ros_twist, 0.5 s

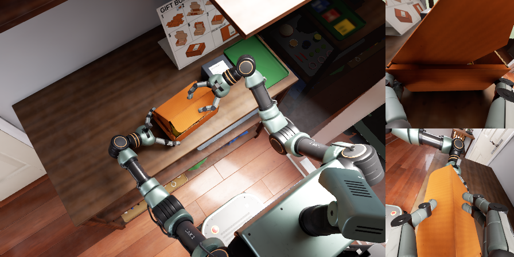R 582 -41 1035, 13 83 -54, 94 7 33, 48, tips 0 -33 145, 12 32 146, -12 31 147. L 612 90 898, 1 -88 -47, -100 -1 0, 126, tips 0 87 137, 12 -95 133, -12 -86 138. Base. Camera 191 260 2089, 28 -20 -94, -58 -82 1

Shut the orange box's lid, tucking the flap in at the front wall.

right_twist: {linear: {x: -0.007, y: -0.001, z: -0.083}, angular: {x: 0.05, y: -0.69, z: 0.00}}
right_gripper: {position: 0.046}
right_thumb: {thumb_x: 0.000, thumb_y: 0.000, thumb_z: 0.000}
right_index: {index_x: 0.000, index_y: 0.000, index_z: 0.000}
right_middle: {middle_x: 0.000, middle_y: 0.000, middle_z: 0.000}
left_twist: {linear: {x: 0.000, y: 0.000, z: 0.000}, angular: {x: 0.00, y: 0.00, z: 0.00}}
left_gripper: {position: 0.126}
left_thumb: {thumb_x: 0.000, thumb_y: 0.000, thumb_z: 0.000}
left_index: {index_x: 0.000, index_y: 0.000, index_z: 0.000}
left_middle: {middle_x: 0.000, middle_y: 0.000, middle_z: 0.000}
cmd_vel: {linear: {x: 0.000, y: 0.000}, angular: {z: 0.000}}
